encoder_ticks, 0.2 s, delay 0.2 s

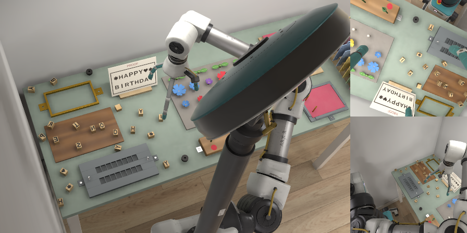R joints 123 34 -101 85 -67 97 140, 547 -101 273, 0 0 -100, 0 100 0, 175, tips 0 -96 200, 83 48 200, -83 48 200. Torso joints 289. Base. Camera -229 280 1572, 45 -24 -86, -29 -95 11
3450,2433,895,3012,1282,3151,3637,175,0,-96,200,83,48,200,-83,48,200,289,0,0,2048

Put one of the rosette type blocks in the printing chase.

3326,2418,977,3056,1187,3139,3671,175,0,-96,200,83,48,200,-83,48,200,287,0,0,2048
